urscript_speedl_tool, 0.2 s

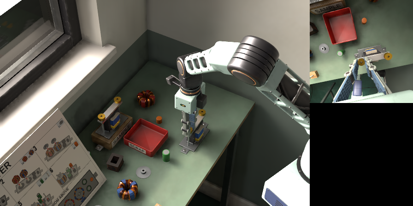R 82 1258 1084, 0 100 0, 50 0 87, 24. Camera 2120, -2 72 69, 100 3 0

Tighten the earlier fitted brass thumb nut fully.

speedl(in_tool([0.001, 0.001, 0.001, 0.01, -0.01, 0.56]), a=5)
rq_move(232)
